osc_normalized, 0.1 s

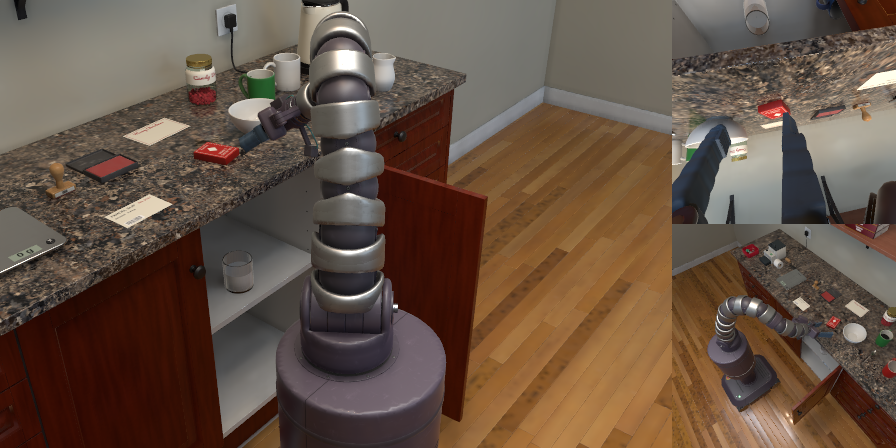R 585 -330 989, 79 10 -60, -9 99 5, 92. Camera -588 795 1741, 54 -67 -52, -78 -63 0

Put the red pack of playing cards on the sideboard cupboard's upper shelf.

[0.111, 0.032, 0.011, 0.022, -0.023, 0.086, -0.59]
